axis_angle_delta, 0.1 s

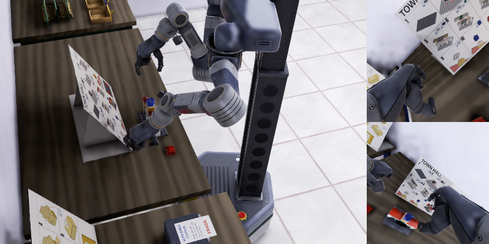R 350 96 283, 0 0 -100, 94 34 0, 42, tips 15 7 124, 15 86 125, 7 44 74, -10 40 66, -22 39 60. L 362 321 103, 0 0 -100, -98 -18 0, 34, tips 15 -13 110, 15 -81 111, 6 -43 74, -10 -40 66, -21 -39 60. Base. Camera 178 1380 1243, 2 -72 -69, -100 -4 1

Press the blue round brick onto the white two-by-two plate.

done
